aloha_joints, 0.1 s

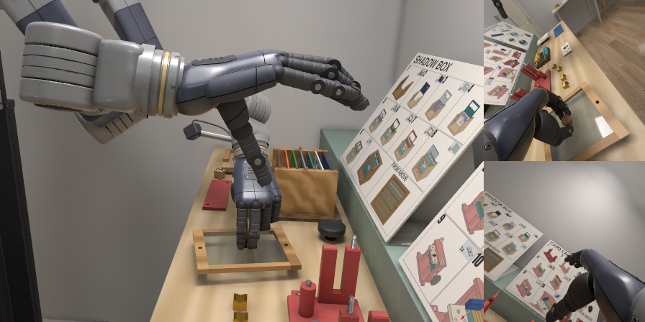R joints -4 34 73 96 48 -87 -75, 528 -404 293, 70 13 -71, 70 12 71, 96, tips 15 -12 123, 21 106 124, 4 106 125, -13 107 122, -28 104 102. L joints -19 38 -35 49 45 -53 -44, 463 -170 45, 0 0 -100, -20 98 0, 14, tips 15 -30 124, 24 -60 125, 6 -59 125, -10 -41 61, -21 -40 56. Torso joints 721. Base. Camera 484 -836 406, -4 95 -31, 100 6 3
[-0.339, 0.665, -0.605, 0.857, 0.791, -0.920, -0.759, 0.15, 0.015, -0.030, 0.124, 0.024, -0.060, 0.125, 0.006, -0.059, 0.125, -0.010, -0.041, 0.061, -0.021, -0.040, 0.056, -0.076, 0.588, 1.272, 1.680, 0.836, -1.519, -1.304, 1.00, 0.015, -0.012, 0.123, 0.021, 0.106, 0.124, 0.004, 0.106, 0.125, -0.013, 0.107, 0.122, -0.028, 0.104, 0.102, 0.721, 0.000, 0.000, 0.000]

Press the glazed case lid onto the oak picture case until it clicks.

[-0.293, 0.689, -0.642, 0.993, 0.766, -1.035, -0.660, 0.00, 0.016, -0.045, 0.119, 0.023, -0.053, 0.123, 0.006, -0.050, 0.121, -0.010, -0.042, 0.058, -0.021, -0.040, 0.054, -0.077, 0.586, 1.273, 1.680, 0.837, -1.518, -1.305, 1.00, 0.015, -0.012, 0.123, 0.021, 0.106, 0.124, 0.004, 0.106, 0.125, -0.013, 0.107, 0.122, -0.028, 0.104, 0.102, 0.721, 0.000, 0.000, 0.000]
